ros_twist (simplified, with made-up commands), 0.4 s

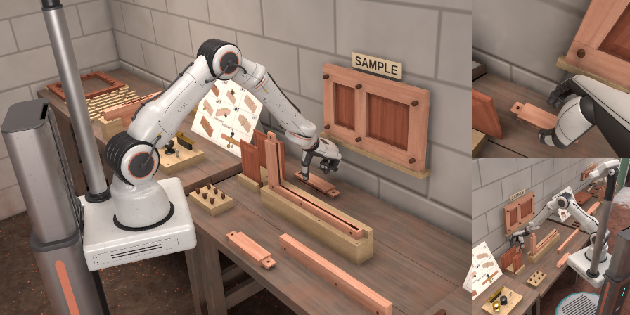R 690 337 65, -10 26 -96, 94 35 0, 67, tips 21 22 177, 33 110 178, 9 110 178, -14 57 93, -31 55 85. Base. Camera 100 -1293 1044, 16 87 -46, 97 -23 -10

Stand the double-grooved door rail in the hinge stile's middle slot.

twist: {linear: {x: 0.000, y: 0.001, z: -0.010}, angular: {x: 0.00, y: 0.00, z: 0.00}}
gripper: {position: 0.067}
thumb: {thumb_x: 0.000, thumb_y: 0.000, thumb_z: 0.000}
index: {index_x: 0.000, index_y: 0.000, index_z: 0.000}
middle: {middle_x: 0.000, middle_y: 0.000, middle_z: 0.000}
ring: {ring_x: 0.000, ring_y: 0.000, ring_z: 0.000}
little: {little_x: 0.000, little_y: 0.000, little_z: 0.000}
cmd_vel: {linear: {x: 0.000, y: 0.000}, angular: {z: 0.000}}
